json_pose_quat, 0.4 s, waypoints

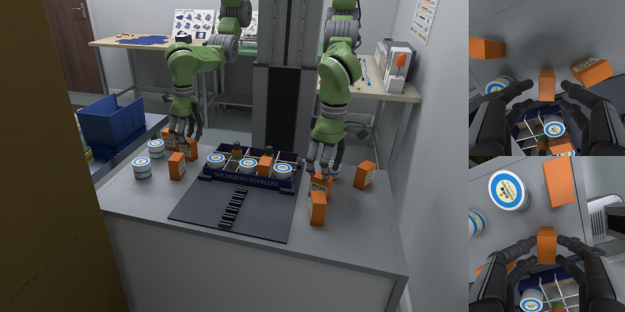R 446 -224 66, 0 0 -100, -96 29 0, 29, tips 18 -22 147, 18 23 147, -18 21 147, -18 -24 147. L 544 206 88, 0 0 -100, 93 -36 0, 43, tips 18 29 147, 18 -29 147, -18 -30 147, -18 29 147. Base. Camera 1272 188 522, -83 -26 -50, -29 96 -1
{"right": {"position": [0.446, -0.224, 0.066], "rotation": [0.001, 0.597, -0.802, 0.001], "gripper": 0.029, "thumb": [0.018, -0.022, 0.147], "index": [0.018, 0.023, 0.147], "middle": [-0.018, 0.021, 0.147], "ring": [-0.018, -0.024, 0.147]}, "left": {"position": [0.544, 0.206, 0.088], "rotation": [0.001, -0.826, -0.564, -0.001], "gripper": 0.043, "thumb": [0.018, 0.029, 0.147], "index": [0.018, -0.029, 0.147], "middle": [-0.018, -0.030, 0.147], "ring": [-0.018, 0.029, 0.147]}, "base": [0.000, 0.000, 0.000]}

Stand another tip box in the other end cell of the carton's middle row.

{"right": {"position": [0.447, -0.222, 0.085], "rotation": [0.001, 0.599, -0.801, 0.000], "gripper": 0.012, "thumb": [0.018, -0.009, 0.142], "index": [0.018, 0.004, 0.140], "middle": [-0.018, 0.001, 0.139], "ring": [-0.018, -0.006, 0.140]}, "left": {"index": [0.018, -0.030, 0.147]}}
